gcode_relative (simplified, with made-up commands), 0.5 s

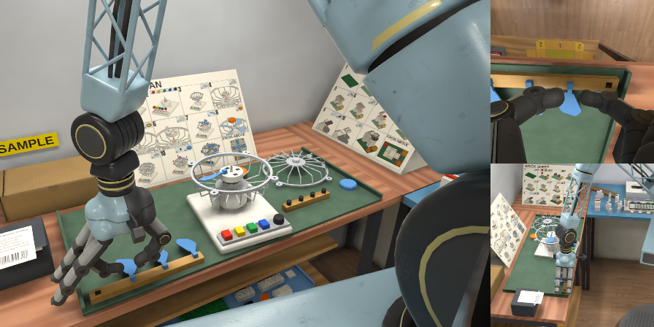R 536 261 56, 0 1 -100, -21 98 1, 19, tips 0 -22 157, 30 124 157, 0 20 160, -30 119 162. Camera -49 235 566, 84 -29 -46, -32 -95 1

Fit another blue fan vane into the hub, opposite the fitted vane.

G91 G1 X3.1 Y-0.9 Z-29.3 A0.0 B0.0 C0.0 S18.8
